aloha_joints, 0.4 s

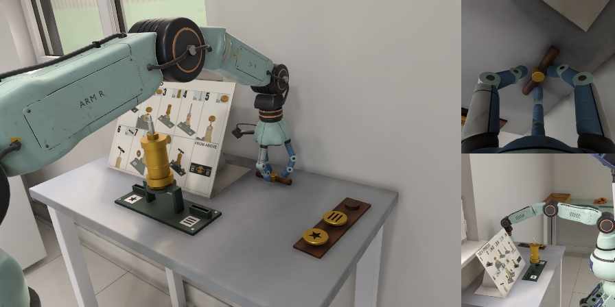R joints 7 64 44 1 63 3, 665 -81 27, 1 0 -100, 98 -18 1, 38, tips 0 -28 147, 23 12 147, -23 14 147. Torso joints 269. Base. Camera -165 -443 470, 79 47 -39, 48 -88 -8
[0.117, 1.109, 0.774, 0.021, 1.107, 0.054, 0.27, 0.000, -0.028, 0.147, 0.023, 0.012, 0.147, -0.023, 0.014, 0.147, 0.269, 0.000, 0.000, 0.000]

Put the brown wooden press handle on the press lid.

[0.114, 1.151, 0.718, 0.014, 1.116, 0.070, 0.28, 0.000, -0.028, 0.147, 0.024, 0.014, 0.147, -0.024, 0.014, 0.146, 0.269, 0.000, 0.000, 0.000]
